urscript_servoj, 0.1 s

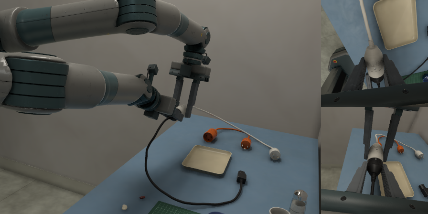R joints 88 -21 -104 68 -113 18 30, 552 489 971, 17 85 -50, 98 -20 0, 36. L joints 105 2 107 83 73 90 -2, 562 538 969, -5 -26 -97, 98 -20 0, 41. Torso joints 685. Camera 857 -525 1330, -31 90 -30, 93 35 7
servoj([1.5376, -0.3585, -1.8236, 1.1819, -1.9769, 0.3201, 0.5280]) # right
rq_move(184) # right
servoj([1.8255, 0.0275, 1.8609, 1.4566, 1.2685, 1.5750, -0.0364]) # left
rq_move(173) # left
set_torso([0.685])

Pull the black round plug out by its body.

servoj([1.5460, -0.3352, -1.8190, 1.2230, -1.9889, 0.3434, 0.5456]) # right
rq_move(205) # right
servoj([1.8261, 0.0293, 1.8602, 1.4550, 1.2694, 1.5751, -0.0356]) # left
rq_move(195) # left
